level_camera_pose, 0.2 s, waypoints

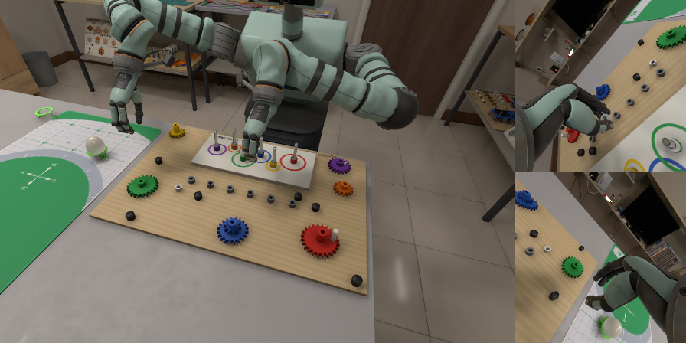R -278 355 543, 0 100 0, -29 0 -96, 27, tips 12 19 104, 20 59 105, 6 59 106. L 3 380 474, 0 100 -1, 29 1 96, 9, tips 13 -26 105, 20 -46 106, 5 -49 106. Base. Camera 482, 2 67 74, 100 -3 0
R430589386500600500471500404027t500500500i500500500m500500500 L501595369500600499529501596009t500500500i500500500m500500500 B500500500

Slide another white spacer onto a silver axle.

L496593381500600500529500596000t501494499i499503499m500501500
